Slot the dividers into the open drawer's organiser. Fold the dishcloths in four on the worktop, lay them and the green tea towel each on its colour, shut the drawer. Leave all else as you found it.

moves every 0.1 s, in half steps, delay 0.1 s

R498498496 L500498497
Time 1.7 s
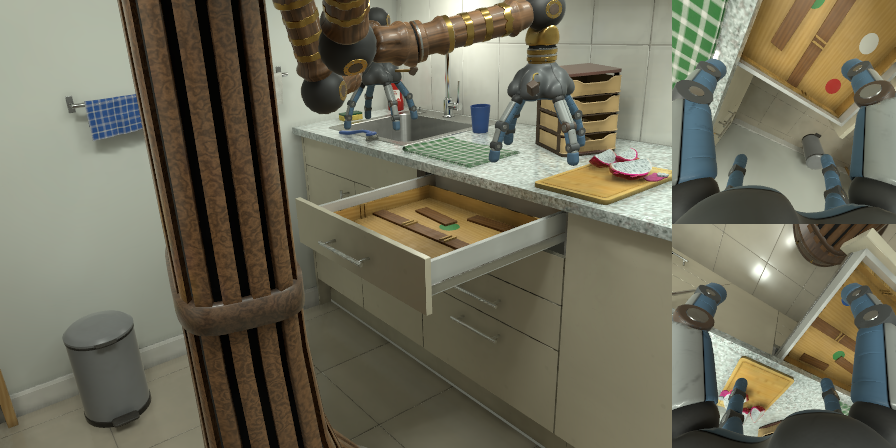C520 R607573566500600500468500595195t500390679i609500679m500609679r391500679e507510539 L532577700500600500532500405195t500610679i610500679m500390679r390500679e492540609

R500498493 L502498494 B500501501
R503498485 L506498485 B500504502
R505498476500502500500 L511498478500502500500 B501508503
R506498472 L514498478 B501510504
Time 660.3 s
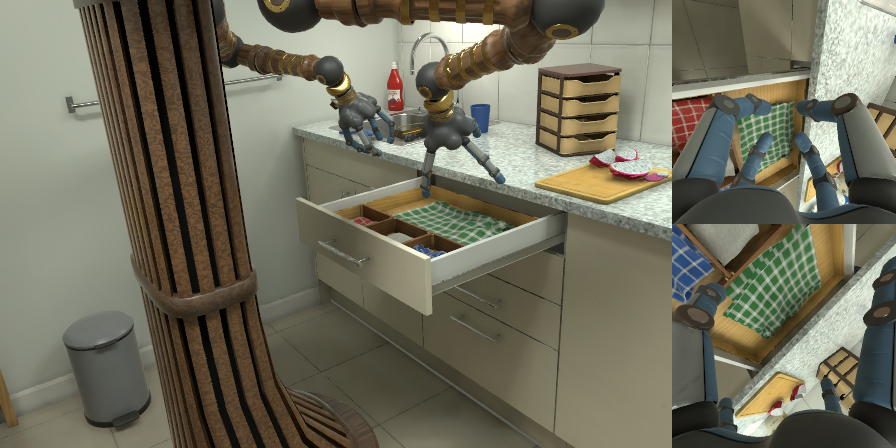C520 R570593620522581555568447551195t500390679i644500660m500609679r354500657e589498491 L528594695546584529513462591057t500539679i538500679m500461679r462500679e415519738

R490498507498474496500 L488496516
R490498507498474496500e509454524 L488496516
R490500507499476494500e511456525 L487496518
R488500506499476494500 L485496517
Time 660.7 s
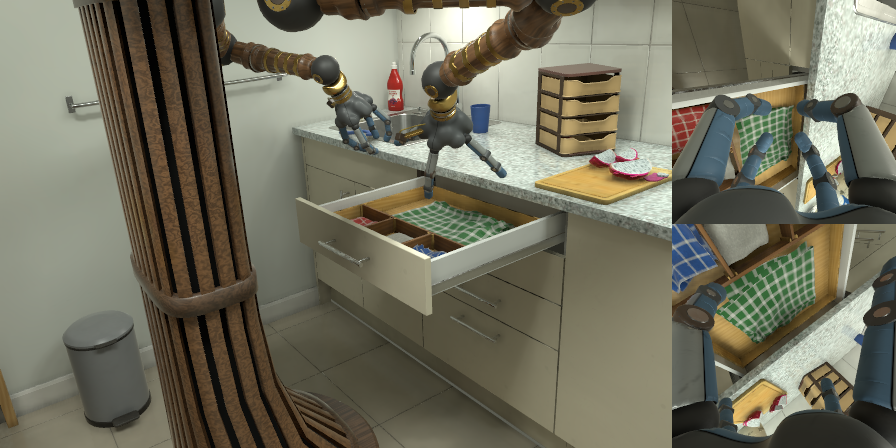C520 R568592622514581557554445564195t500390679i644500660m500609679r354500657e591489494 L526594699546584529513461591057t500539679i538500679m500461679r462500679e410517739

R487502508498474496500 L487494515
R487502511498474496500 L488494516501500498500
R486504512499474494500 L488496516
R483506513499474494500 L485496517
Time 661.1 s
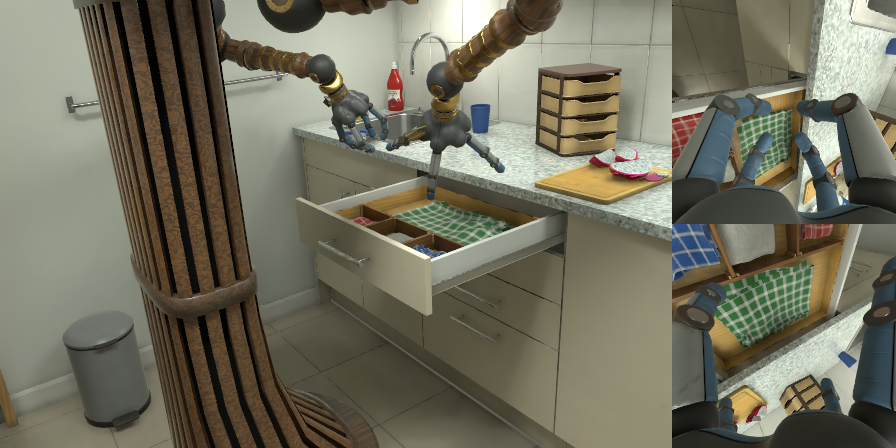C520 R565593625505581559536444574195t500390679i644500660m500609679r354500657e593480502 L523593704547583529512461591057t500539679i538500679m500461679r462500679e404514739

R485510511496474495500 L487496515
R483510513496474495500 L487496515
R485512514499474494500 L487496518
R485514514499474494500 L488496516501500498500
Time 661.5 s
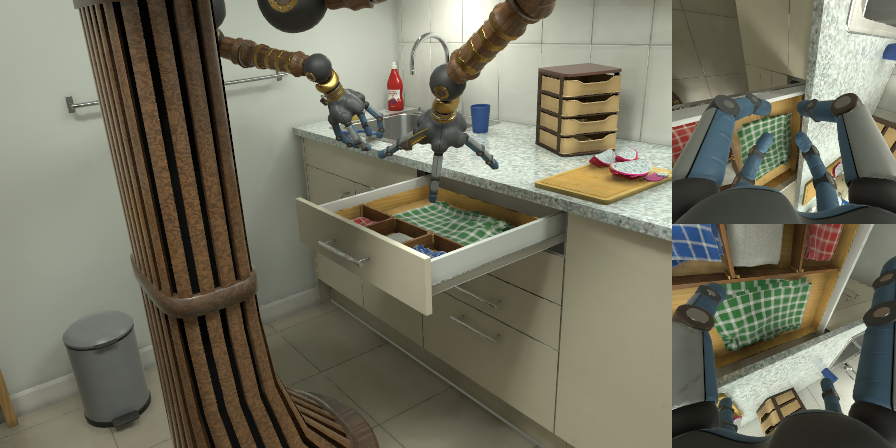C520 R562596627498582557521444580195t500390679i644500660m500609679r354500657e594474510 L520592707547583529512461591057t500539679i538500679m500461679r462500679e401512739

R485514511498474496500 L489494515
R483516513498474496500 L487494515
R486518512498474493500 L485496517
R486520512498474493500 L487496515
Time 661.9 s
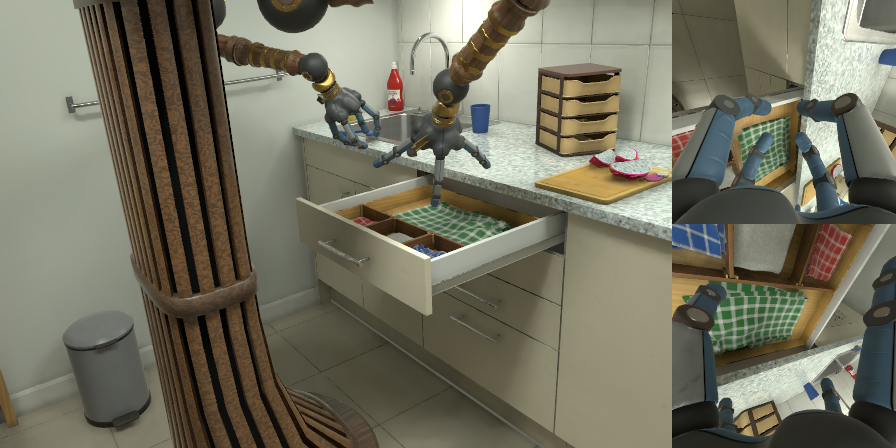C520 R558599631490583555502444583195t500390679i644500660m500609679r354500657e595470521 L518592711548583530512460591057t500539679i538500679m500461679r462500679e396510738

R486522509499474494500 L488494516
R488522509499476494500 L488494516501500498500
R488522509496476495500 L488496513
R490524507496476495500 L487496515
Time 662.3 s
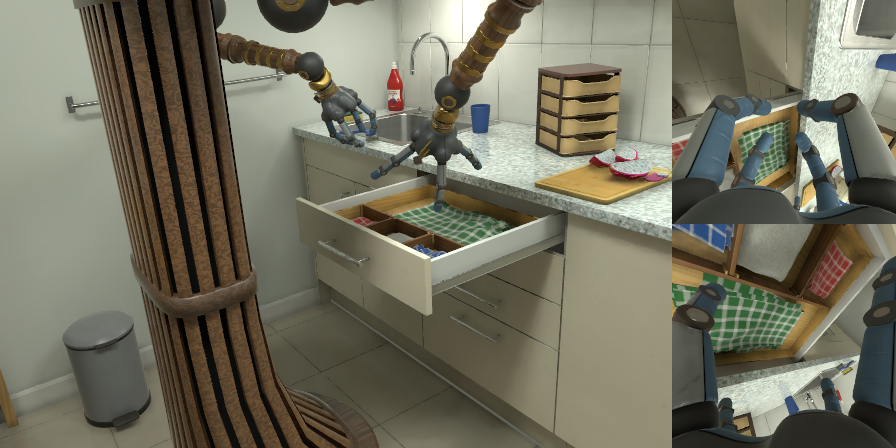C520 R555604634483584552483446582195t500390679i644500660m500609679r354500657e594467533 L516591715548582530512460591057t500539679i538500679m500461679r462500679e391507738

R491530506498476496500 L488496516
R494538505499478494500 L491494513
R495542504499482494500 L491494508
R494544501498484496500 L491496508
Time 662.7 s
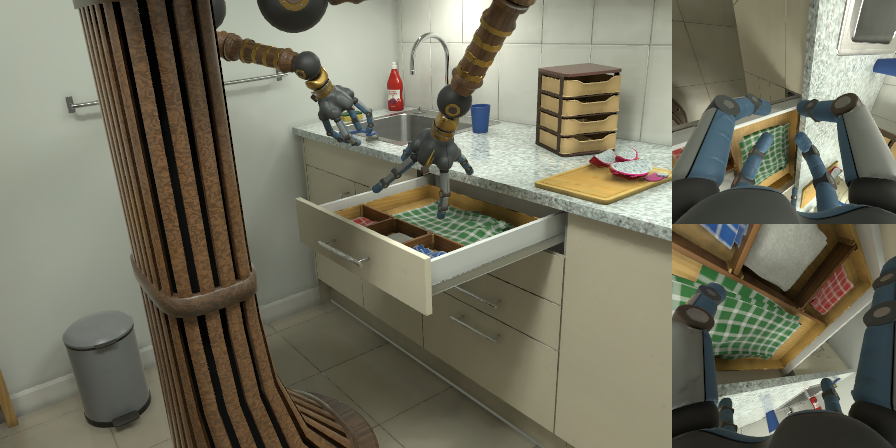C520 R553612636478585547467448579195t500390679i644500660m500609679r354500657e593466546 L513590719548582530512460591057t500539679i538500679m500461679r462500679e388504737

R496544499500486497500 L492496507
R494538501500488497500e499532524 L492498507
R496532499498492499500e500532517 L494498505501500498500
R498526499498494499500e501526508 L496496502
